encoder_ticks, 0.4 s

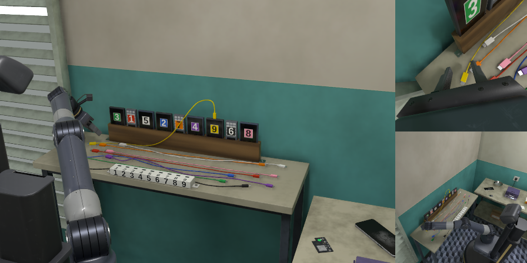R joints -40 62 18 -34 86 67, 672 346 909, 52 -30 -80, -49 -87 1, 46. Torso joints 305. Base. Camera -868 -686 1639, 87 32 -38, 34 -94 -2
1596,2751,2253,1656,3027,2808,46,305,0,0,2048

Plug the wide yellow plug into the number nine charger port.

1592,2759,2247,1655,3031,2813,46,305,0,0,2048
